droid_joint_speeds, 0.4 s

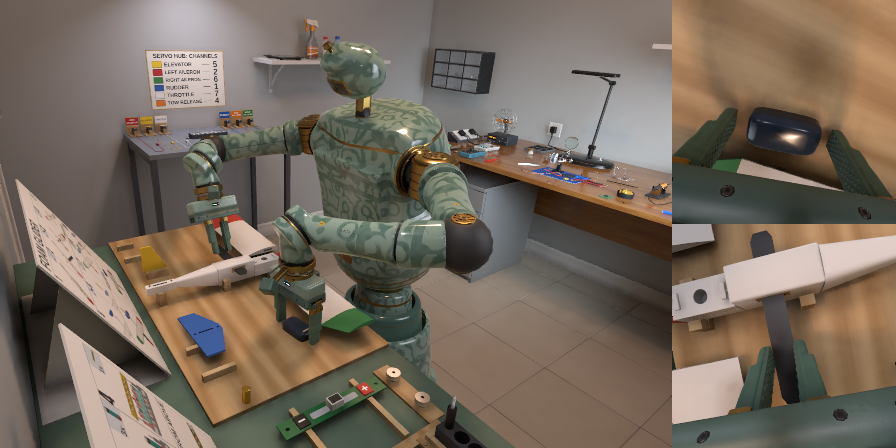R joints 91 37 -76 110 117 -93 7, 493 -65 66, -1 39 -92, 100 2 -1, 21. L joints 103 57 -95 118 118 -102 102, 470 255 24, -1 0 -100, 17 -99 0, 89. Torso joints 198. Base. Camera 860 898 569, -55 -74 -39, -82 58 4

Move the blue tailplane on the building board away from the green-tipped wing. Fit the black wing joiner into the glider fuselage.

[0.04, -0.24, -0.05, -0.11, -0.06, 0.01, 0.13, 1.00, 0.00, 0.00, 0.00, 0.00, 0.00, 0.00, 0.00, 0.19, 0.000, 0.000, 0.000, 0.000]
